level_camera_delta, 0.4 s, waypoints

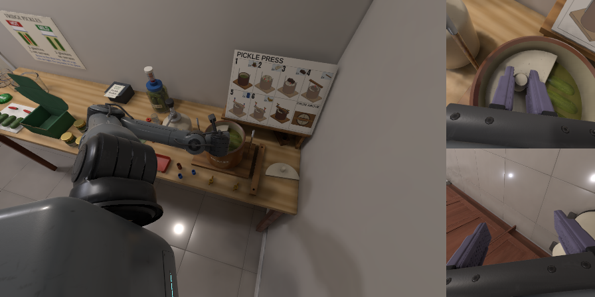R -145 953 -278, -64 77 -7, 76 64 11, 94. L -29 658 503, -7 67 74, 100 0 9, 21. Base. Head 75 57. Camera 1611, 0 84 54, 100 0 0

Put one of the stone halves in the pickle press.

R500500500 L500499500500500500514 B500500500 E499500
